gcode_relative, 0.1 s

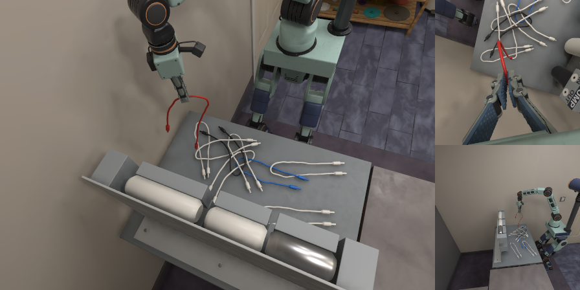R 482 -219 359, 0 0 -100, 82 57 0, 5. Base. Camera 858 149 948, -38 -30 -87, -40 90 -14

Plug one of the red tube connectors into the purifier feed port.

G91 G1 X0.0 Y0.0 Z0.0 A0.0 B0.0 C0.0 S6.3
